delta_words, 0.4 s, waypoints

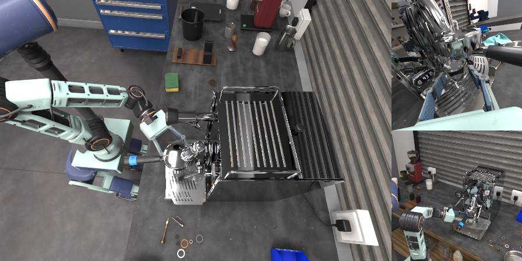R -28 653 214, 64 31 -70, -74 -1 -67, 67. Camera 779, 3 89 45, 100 -3 0

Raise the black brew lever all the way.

R left 41 up 53 away 47 tipaway 25 ccw 8 tipleft 4
